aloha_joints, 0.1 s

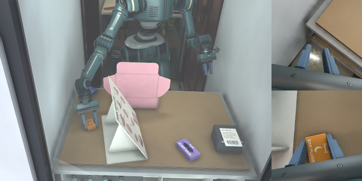R joints 51 43 9 13 42 -54 -52, 534 -662 828, 50 -5 -87, -9 -100 0, 45. L joints 16 10 -23 111 6 -94 21, 489 139 900, 49 -5 -87, -8 -100 1, 28. Torso joints 455. Base. Camera 1532 -1010 1769, -70 42 -57, 49 87 4
[0.277, 0.168, -0.397, 1.945, 0.101, -1.638, 0.369, 0.25, 0.896, 0.753, 0.161, 0.219, 0.728, -0.936, -0.900, 0.41, 0.455, 0.000, 0.000, 0.000]

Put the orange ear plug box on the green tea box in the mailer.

[0.277, 0.168, -0.397, 1.945, 0.101, -1.638, 0.369, 0.25, 0.895, 0.753, 0.161, 0.220, 0.728, -0.937, -0.899, 0.39, 0.455, 0.000, 0.000, 0.000]
